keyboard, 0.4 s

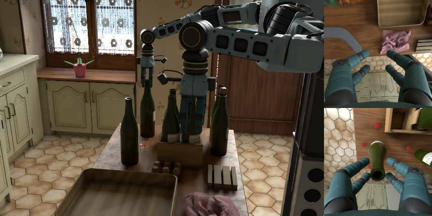R -64 449 1592, 0 100 -1, -2 -1 -100, 33, tips 19 -24 131, 19 25 131, -19 25 131, -19 -24 131. L 82 331 800, 0 100 0, 20 0 98, 33, tips 18 24 131, 19 -24 131, -19 -25 131, -19 25 131. Base. Camera 724, 0 34 94, 100 -1 0

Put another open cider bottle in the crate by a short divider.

R> d1 f28 x1 L> x1
